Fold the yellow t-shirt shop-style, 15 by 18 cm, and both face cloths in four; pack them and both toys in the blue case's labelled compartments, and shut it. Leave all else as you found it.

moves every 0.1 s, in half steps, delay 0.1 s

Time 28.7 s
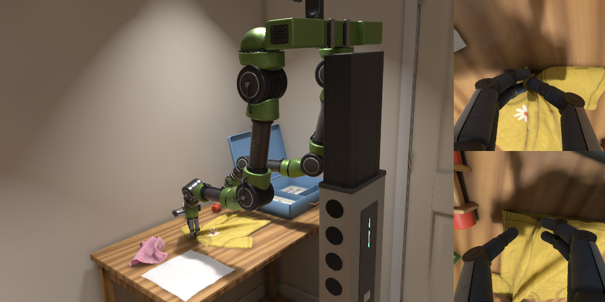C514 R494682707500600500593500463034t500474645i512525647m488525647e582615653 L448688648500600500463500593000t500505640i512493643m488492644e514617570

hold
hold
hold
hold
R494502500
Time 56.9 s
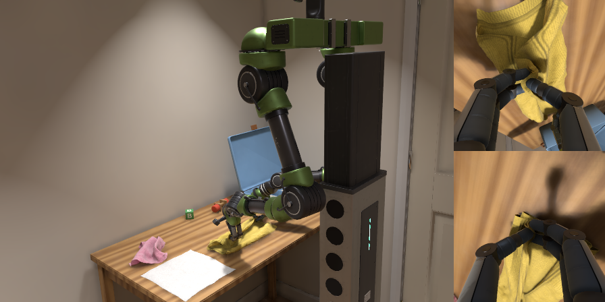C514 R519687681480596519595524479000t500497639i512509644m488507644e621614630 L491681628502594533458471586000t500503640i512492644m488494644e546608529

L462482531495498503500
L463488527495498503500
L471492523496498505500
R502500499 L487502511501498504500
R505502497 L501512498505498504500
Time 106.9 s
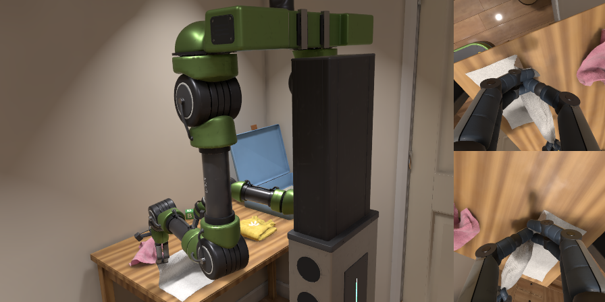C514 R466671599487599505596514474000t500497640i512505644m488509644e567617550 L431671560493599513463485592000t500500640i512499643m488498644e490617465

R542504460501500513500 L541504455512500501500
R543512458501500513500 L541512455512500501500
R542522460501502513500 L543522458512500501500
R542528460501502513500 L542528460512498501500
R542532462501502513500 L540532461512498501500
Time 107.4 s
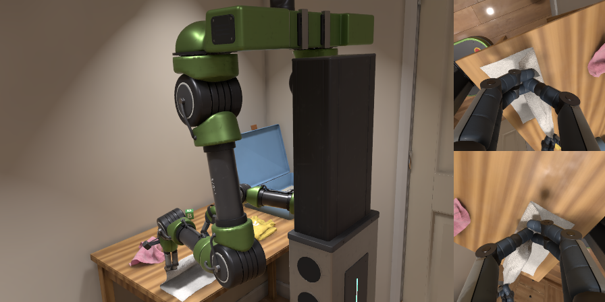C514 R475674590477597506593524473000t500497640i512505644m488509644e581615543 L440673552492597522463477590000t500500639i512499643m488498644e499614452

R539534465501500511500 L537536463512498501500
R534538468501502511500 L534538466512500501500
R529542471501502513500 L532542467510500501500
R526546474499502512500 L529546471510500503500
R525548476499502512500 L526548474510500503500
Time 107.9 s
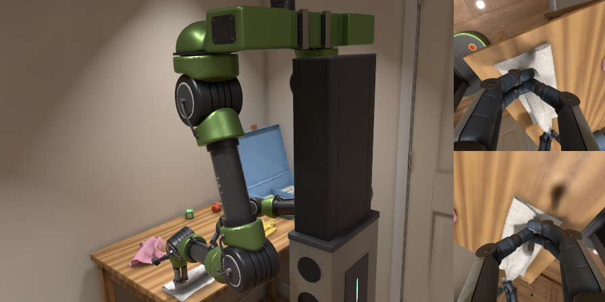C514 R482682583469595507591532473000t500497640i512505644m488509644e590611539 L447682545491595530463469587000t500500639i512499643m488498644e504611443

R519542482 L520542479510500503500
R514534487500502506500 L515532483508500500500
R506520493501500504500 L507520489
hold
hold
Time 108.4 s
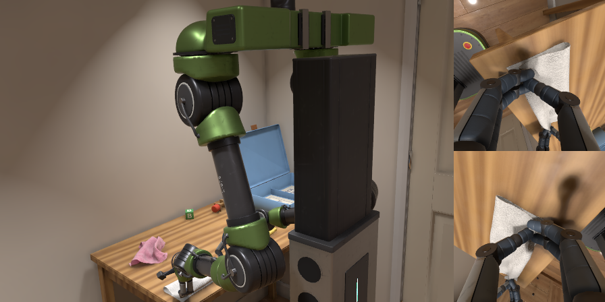C514 R484689580464593507589536472000t500497640i512505644m488509644e593610539 L450688541490593535463464586000t500499639i512499643m488498644e506609441

hold
hold
R502498499t500516491i500485493m500482492 Lt500483489i500516491m500517491
R504498499t500513493i500488494m500485493 L503498497t500495497i500505497m500506497
R507498498t500508497i500492497m500489496 L504498495t500510504i500492502m500493502
R507500498t500495503i500503501m500500499 L504498493t500515506i500489503m500489503
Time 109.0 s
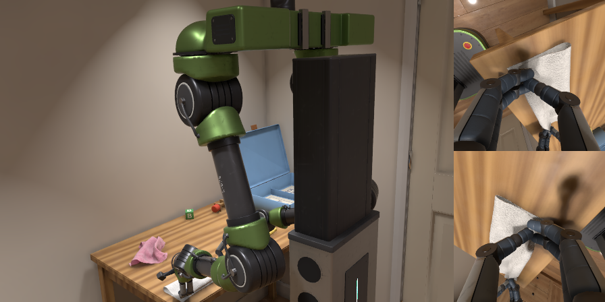C514 R485688580464593507589536472000t500497640i512505644m488509645e593610538 L450688541490593535463464586000t500501640i512496644m488496644e506609440

R507500498t500485505i500511502m500508501 Lt500519506i500486503m500485503
R507500498t500485505i500510502m500508502 L502500494t500510504i500491502m500492502
R507498498t500483503i500514501m500513502 L504502493t500510501i500486502m500490501
Rt500491501i500508501m500508501 L504500493i500491500m500494500
R504498499t500496500 Li500495500
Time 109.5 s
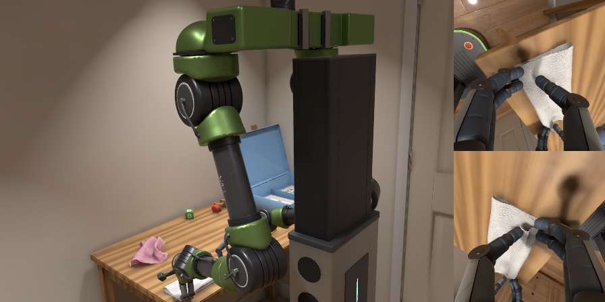C514 R486688580464593507589536472024t500478645i512520646m488520646e594610538 L451688540491593535463464586023t500520646i512480647m488481647e507609440

R507498498 L504498493
R518498488 L511498484
R526492482 L519492476
R524478482501494496500 L518478478498506501500
R516462488502490494500 L512460485493514502500
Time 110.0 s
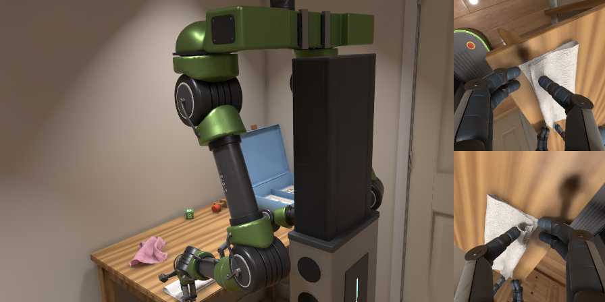C514 R490687578465593507589536473026t500478645i512521647m488521646e598608537 L454687536491593535464465586027t500522646i512479647m488479647e509607436

R505448495502484492500 L505448495491522504500
R502444501503482490500 L501446498489526503500
R496450505503478490500 L497454503489528503500
R492458508505478489500 L492466506489528503500
R486468515505478491500 L489474511491528504500
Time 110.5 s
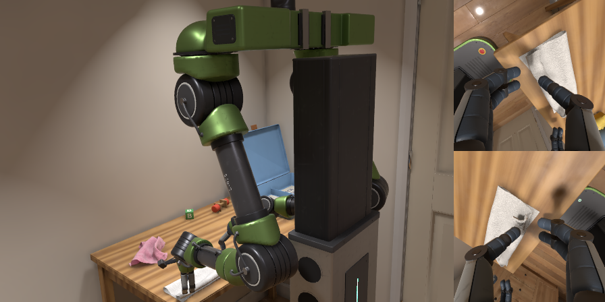C514 R490676578470595505594530486026t500478645i512521647m488521646e597607534 L454677536494596529481471594027t500522646i512479647m488479647e512607438

R482472520507478491500 L486480515491528504500
R478476527507478491500 L481482518491528504500
R475476530507476491500 L478484519489528503500
R472478534507476491500 L476486520489528503500
R472480534505478491500 L476488520491528504500
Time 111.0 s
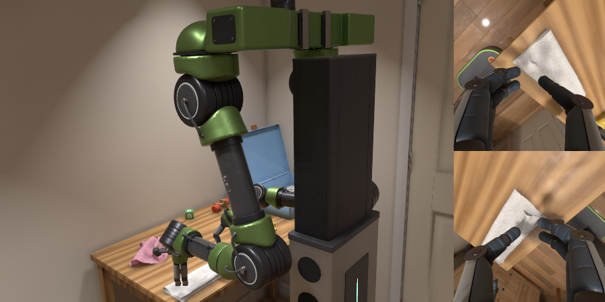C514 R486671583476597505597524504026t500478645i512521647m488521646e589611535 L450673539496597522502478597027t500522646i512479647m488479647e508611446

R470482533505478491500 L478492519491528504500
R468480533507478491500 L480494519491528502500
R469480531506478493500 L483496516491528502500
R469478529505478495500t500499500i500501500m500501500 L486496515491528502500t500501500i500499500m500498500
R471478529505480497500 L489498511491528502500
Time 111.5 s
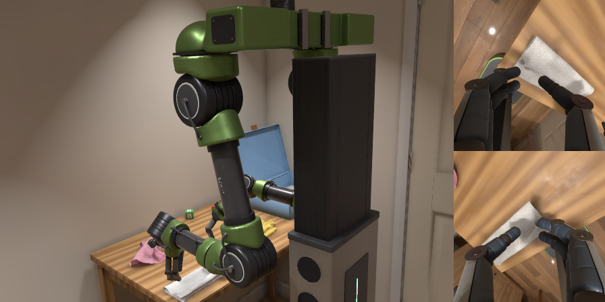C514 R479667590481598505596518521026t500478645i512521647m488521646e577615541 L446672543498599516523484596027t500523646i512478647m488479647e502614455

R472478527506480500500t500498500i500502500m500502500 L489500511494530500500t500502500i500498500m500497500
R472480527506482500500m500501500 L489502509494530500500t500502500i500498500
R472478527504482499500i500502500m500501500 L489502509494530498500t500503500i500497500m500498500
R469478529504482499500t500499500m500501500 L492502508494528500500
R469478529504480501500t500499500i500502500m500502500 L492504508494528498500t500502500i500497500m500498500
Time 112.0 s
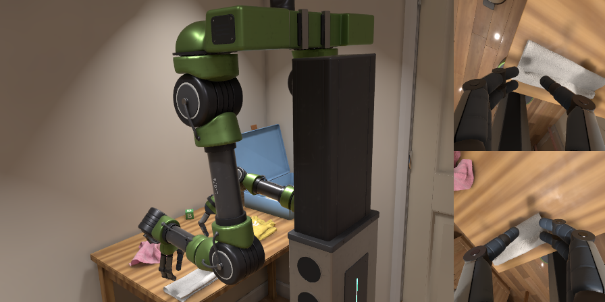C514 R473663597481598506592516535030t500476645i512523647m488523647e568617547 L443673546501599511544489589033t500526646i512475647m488476647e495616462

R469480529506480502500t500499500 L492506508494528500500
R469480529506480502500t500498500 L493508509494530498500t500502500i500498500m500497500
R469480529506482500500i500501500m500501500 L494510507494530500500
R469480529504482499500m500501500 L495510505494530500500t500502500i500499500
R475484524504484499500 L497510503496524501500i500499500
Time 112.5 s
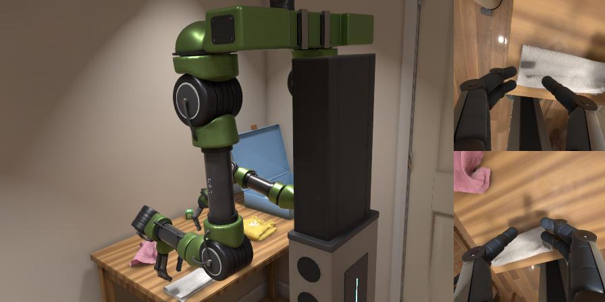C514 R465659603479598507586515549034t500474645i512525647m488525647e559617554 L441675547503600506562493578039t500528646i512473647m488473647e489617468

R481488518504488501500 L497506503496518499500
R489492509
L500500500
L502500499
hold
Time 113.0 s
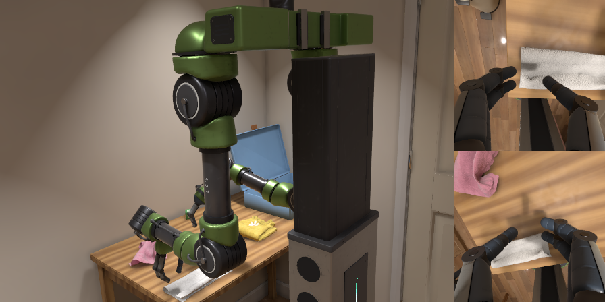C514 R463657606479597508583514553035t500473645i512525647m488525647e556617557 L441676548504600504568494573040t500529646i512472647m488472647e487617471

hold
R505500497498504501500 L500500500502494501500
R508500494498508501500 L499498502504488499500
R511500489495514503500 L499498504506480500500
R513502483495520505500 L498498506509474498500t500499500
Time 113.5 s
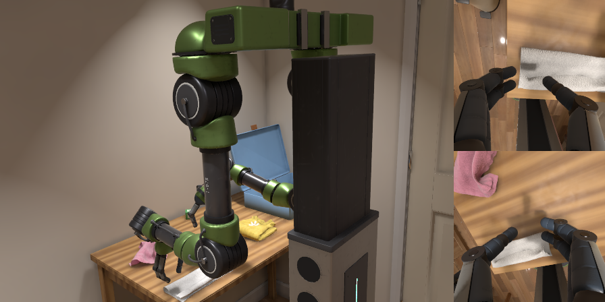C514 R463657605478597507585515550035t500473645i512525647m488525647e557617556 L441676548504600506564492577040t500529646i512472647m488472647e488617470

R515504481494522507500 L498500506511470499500
R514508481494524507500 L498500508511468499500i500501500m500501500
R514510481494522507500 L498500508511468499500
R510512480494522507500 L499498510511470499500
R510514480494522507500 L502500509511470499500
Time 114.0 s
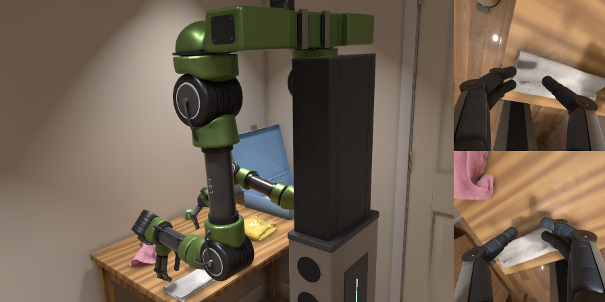C514 R466659601475597507592521534035t500473645i512525647m488525647e564617550 L440676550503599515544486588038t500528646i512473647m488473647e492617466

R508516477494524507500 L502500509509468498500t500499500
R508518477494524507500 L504500509509468498500
R508518477494522507500 L504498509511468499500i500501500m500501500
R508520479493522509500 L504498509511470499500
R506522477493522509500 L504500509511470499500
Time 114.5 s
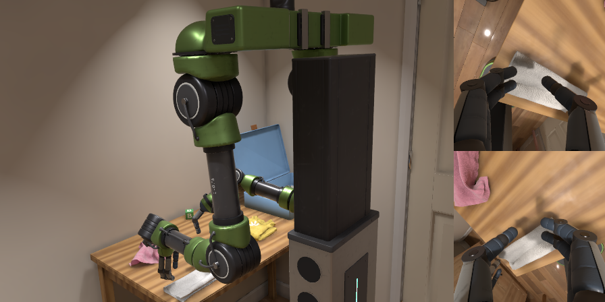C514 R467663597471596507595527517035t500473645i512525647m488525647e570617546 L440676553500598522522479595037t500527646i512474647m488474647e495616462

R504526476494524507500 L506500510511470499500
R504528476494522507500 L506500510511468499500t500499500i500501500m500501500
R504528476496522507500 L506500510511468499500
R504530476494522507500 L506500510511468499500
R502530476494524507500 L508500510511468499500
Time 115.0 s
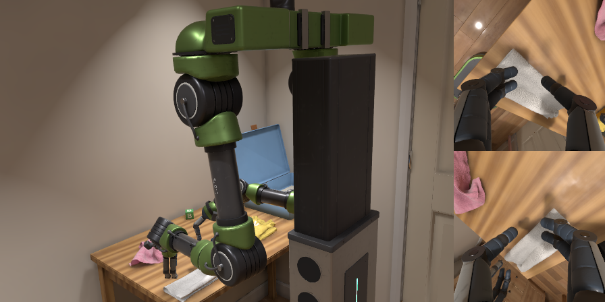C514 R468669592468594508595532499035t500473645i512525647m488525647e577615544 L441676555496596529499471596035t500526646i512475647m488475647e498615457

R501532475494524507500 L509502511511470499500
R499542473494522507500 L509510513511470499500
R497552472494522507500 L511526513509470498500
R495564474494520507500 L511544511509470498500
R496570476496518507500 L509558511509474498500
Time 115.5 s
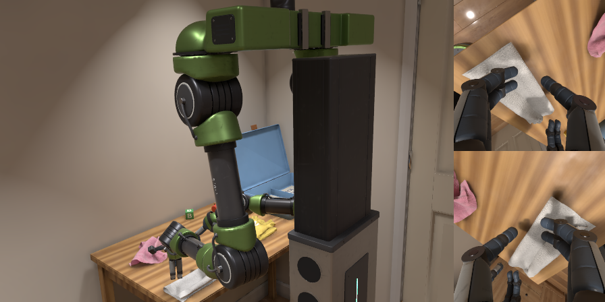C514 R467679586465593509591536482035t500473645i512525647m488525647e580615545 L442680558490594534477465591035t500526646i512475647m488475647e498614453

R496562484497512503500 L507556506506482500500
R500548492499508502500 L501544502
R501526498 L501526498
hold
L501502498500500500500
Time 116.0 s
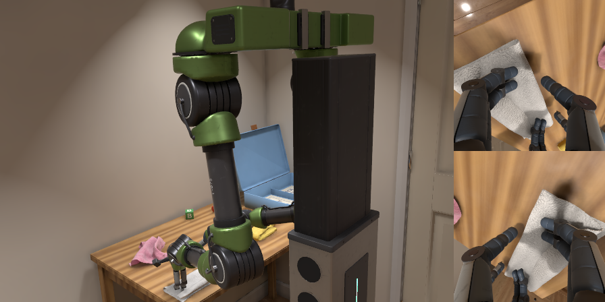C514 R467688585464593510589538476035t500473645i512525647m488525647e579615546 L443688559487593535470462588034t500526646i512475647m488475647e496615453

L502500499
hold
R500500500
hold
R500502500 L500502500
R498502501 L497502503
R492502506 L492502508
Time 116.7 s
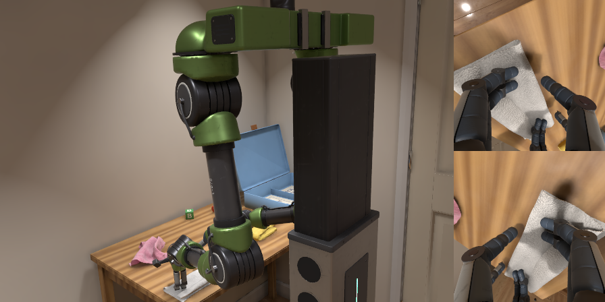C514 R467689585464593510589538476034t500473645i512525647m488525646e579615546 L443689559488593535470463588034t500526646i512476647m488476647e496615454

R487502511i500501500 L486502513i500499500m500499500
R483502516 L481500518
R481500518 L478500521
R481500518i500502500 L478500521
R481500516 L480500519
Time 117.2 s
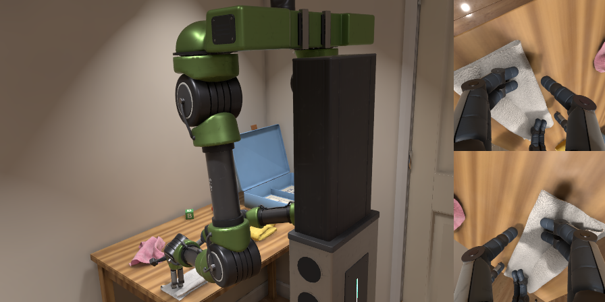C514 R463689588464593510589537476034t500473645i512525646m488525646e575616547 L439689563488593535470463588034t500526646i512476646m488475646e494616458

R483500516 L482500520
R486500515 L485500517
R491498512 L488498513i500498501
R495488505m500501501 L492488506
R498474501i500501501 L498474501m500498501
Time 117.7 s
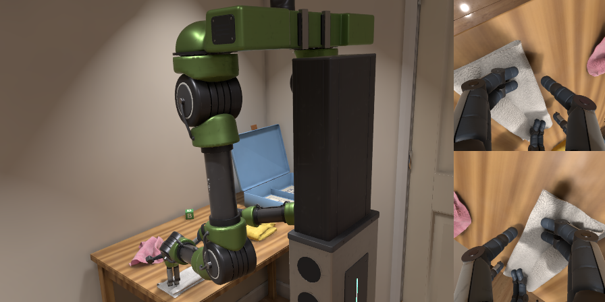C514 R461688591464593510590537476035t500473645i512526646m488525647e572617548 L436688566488593535470463588035t500526646i512475647m488475646e492617461

R504462495 L505462495i500499500m500499500
R511456491i500499500 L511456489i500501500m500501500
R516462486m500499499 L517462484m500501500
R517470484 L519470482
R511482489 L516484486
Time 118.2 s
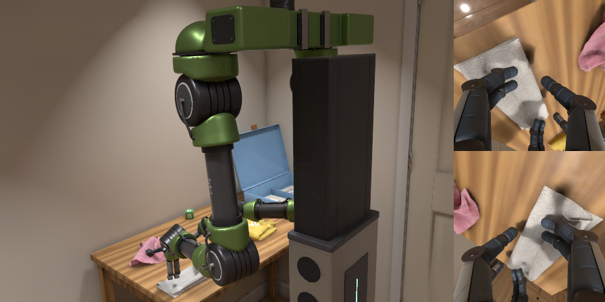C514 R462681589464593510589538476035t500473645i512525647m488525647e576616547 L438681564488593535470463588034t500526646i512475647m488475647e494616457

hold
hold
hold
R501500496495498496500m500501500 L506498500497502495500t500501500i500499500m500499500
R502500492490494491500t500499500i500501500m500502500 L510498501492504490500t500502500i500498500m500498500
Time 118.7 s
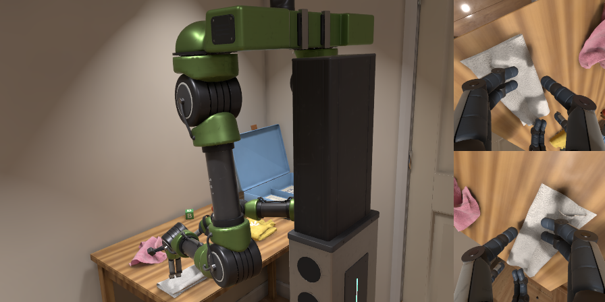C514 R463680588464593509590537476035t500473645i512525647m488525646e577616547 L439680563488593535470463588034t500526646i512475647m488475647e495615456

R501500488485490486500 L516498500486508484500
R502500484482488481500t500497500i500503500m500503500 L520500501482510481500t500503500i500497500m500497500
R500500484479488480500t500498500 L520502501481512478500
R502502486477488477500t500497500i500503500m500503500 L520504501480512476500t500503500i500497500m500497500
R501506488477488477500 L518506501480512476500
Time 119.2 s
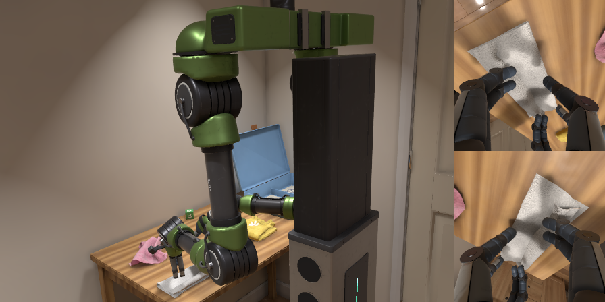C514 R463680585477597494595522479041t500471645i512528647m488528646e571617549 L443680563504597524472478594042t500530646i512471647m488471647e492617462

R501508490477486477500t500498500i500502500m500502500 L516506500480512476500t500503500i500497500m500497500
R500510492477486477500 L515508500480512476500
R500510492477488477500t500498500i500503500m500502500 L512510501480512476500t500503500i500497500m500497500
R500512494477488477500t500498500i500502500 L510514501478512475500
R499516496477488477500t500497500i500503500m500503500 L508518502480512476500t500502500i500497500m500497500
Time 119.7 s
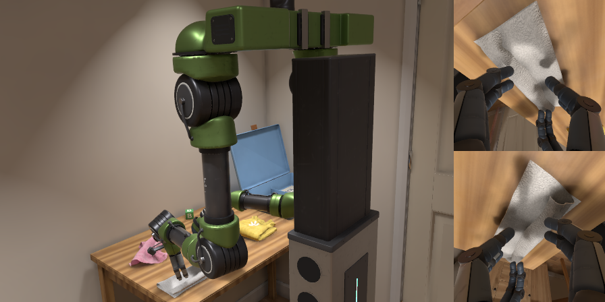C514 R464683583495597476599502486046t500468645i512531647m488531646e560617554 L447683563523597508479497598049t500534646i512468647m488468647e486617471

R499520498479488480500t500498500m500502500 L504520501481510478500
R500526500482490483500i500501500 L502526501484510481500
R501532498 L500532500489506487500
R502534499495496495500 L502534499t500501500
R502526499 L502526499
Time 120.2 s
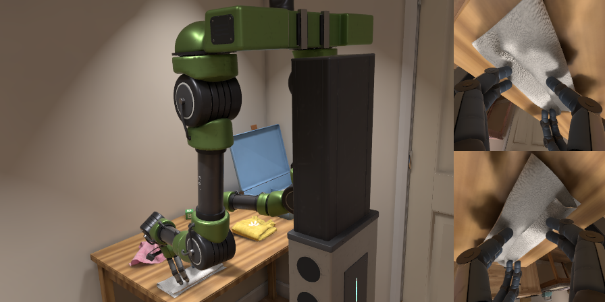C514 R464689583508593465599489493049t500466645i512533647m488533646e551617559 L447689563536593495485510598052t500535646i512466647m488466647e480617480

hold
Lt500501500
hold
hold
R505504497500504500500t500496501i500502500m500502500 L504504495499496502500t500504500i500498499m500498499
R507504496499508502500t500494501i500504500m500504500 L504504493499492502500t500506501i500496500m500496500
